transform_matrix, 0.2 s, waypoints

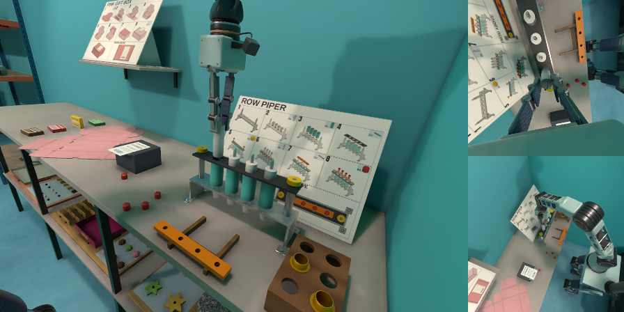R 496 -158 1040, 1 0 -100, -100 1 -1, 25. Base. Camera 89 -453 1165, 79 48 -39, 54 -83 8
matrix: -0.015 -1.000 0.006 0.496 -1.000 0.015 0.002 -0.158 -0.002 -0.006 -1.000 1.040; gripper: 0.025
base: 0.000 0.000 0.000

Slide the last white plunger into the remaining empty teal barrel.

matrix: -0.015 -1.000 0.005 0.496 -1.000 0.015 -0.004 -0.158 0.004 -0.005 -1.000 1.030; gripper: 0.015
base: 0.000 0.000 0.001
